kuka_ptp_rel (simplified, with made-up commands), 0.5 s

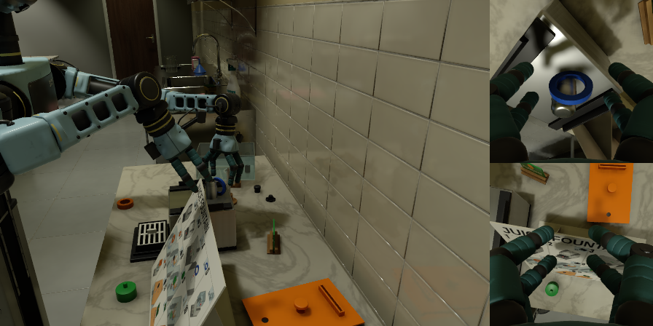R joints 83 79 -74 128 -103 77 -49, 472 -271 1089, 46 8 -88, 18 -98 0, 34, tips 19 -25 131, 19 25 131, -19 25 131, -19 -25 131. L joints 73 1 -66 44 -109 94 -6, 563 18 955, -13 -12 -98, 70 -71 -1, 75, tips 19 45 131, 19 -46 131, -19 -46 131, -19 46 131. Torso joints 753. Base. Camera 430 -1022 1423, 18 91 -38, 98 -20 -1

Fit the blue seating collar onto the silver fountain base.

R: GRIP(34.3)
L: PTP_REL {A1 -1.35, A2 0.14, A3 -0.46, A4 -0.25, A5 -0.27, A6 -1.99, A7 -0.12}
L: GRIP(75.6)
